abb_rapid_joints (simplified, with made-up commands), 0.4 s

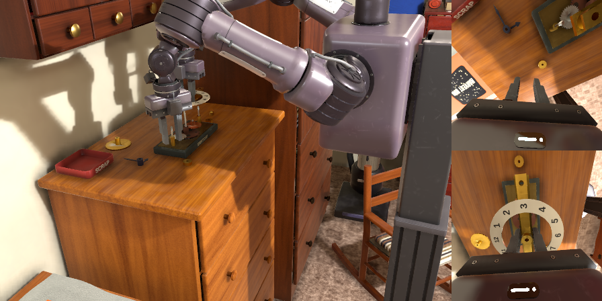R joints 121 3 -124 66 -73 41 -125, 580 -42 137, 0 0 -100, -100 -8 0, 24. L joints 126 27 -124 97 -70 29 125, 510 149 105, 0 0 -100, -50 -86 0, 28. Torso joints 763. Base. Camera -125 1020 574, 43 -79 -43, -89 -46 -4
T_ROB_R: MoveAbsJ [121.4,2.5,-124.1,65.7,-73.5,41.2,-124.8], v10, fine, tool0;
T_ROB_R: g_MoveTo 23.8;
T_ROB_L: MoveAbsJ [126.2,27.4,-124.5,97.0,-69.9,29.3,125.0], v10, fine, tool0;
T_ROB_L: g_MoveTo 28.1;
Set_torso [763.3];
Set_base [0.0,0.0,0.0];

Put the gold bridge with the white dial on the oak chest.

T_ROB_R: MoveAbsJ [123.9,16.5,-120.0,91.9,-69.4,31.4,-112.0], v300, fine, tool0;
T_ROB_R: g_MoveTo 10.1;
T_ROB_L: MoveAbsJ [126.2,27.3,-124.5,96.7,-70.0,29.4,124.9], v10, fine, tool0;
Set_base [0.0,0.1,0.0];
